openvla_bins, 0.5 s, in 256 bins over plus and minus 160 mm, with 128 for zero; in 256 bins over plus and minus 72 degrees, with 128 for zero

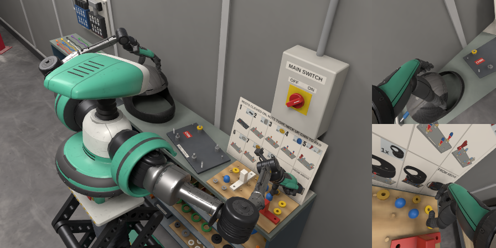R 383 275 1302, -1 78 62, 96 -18 23, 21, tips 17 22 107, 17 72 108, 6 44 74, -10 40 66, -22 39 59. L -182 -256 1584, -1 78 62, -86 32 -41, 96, tips 15 12 123, 21 -106 124, 4 -106 125, -13 -107 122, -28 -104 102. Base. Camera 1095, 0 -78 -62

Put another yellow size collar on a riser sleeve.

135 155 141 128 134 133 57 128 128 128 128 128 128 128 128 128 128 128 128 128 128 128 128 128 128 128 128 128 255 128 128 128 128 128 128 128 128 128 128 128 128 128 128 128 128 128 128
